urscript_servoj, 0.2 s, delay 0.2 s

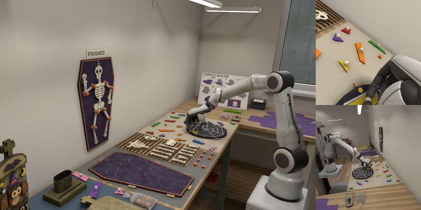R joints 27 15 104 26 38 -67, 648 -202 11, 2 0 -100, 100 7 2, 0, tips 24 51 154, 26 81 156, 9 62 96, -14 59 86, -30 57 78. Torso joints 306. Base. Camera -26 1282 641, 52 -81 -28, -83 -56 5
servoj([0.4754, 0.2544, 1.8093, 0.4550, 0.6689, -1.1650])
rq_move(255)
set_thumb([0.024, 0.051, 0.154])
set_index([0.026, 0.081, 0.156])
set_middle([0.009, 0.062, 0.096])
set_ring([-0.014, 0.059, 0.086])
set_little([-0.030, 0.057, 0.078])
set_torso([0.306])
set_base([0.000, 0.000, 0.0000])

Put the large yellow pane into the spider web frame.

servoj([0.4762, 0.2602, 1.8196, 0.4770, 0.6536, -1.1812])
set_thumb([0.025, 0.054, 0.153])
set_index([0.027, 0.078, 0.154])
set_middle([0.009, 0.063, 0.093])
set_ring([-0.014, 0.060, 0.083])
set_little([-0.030, 0.058, 0.076])
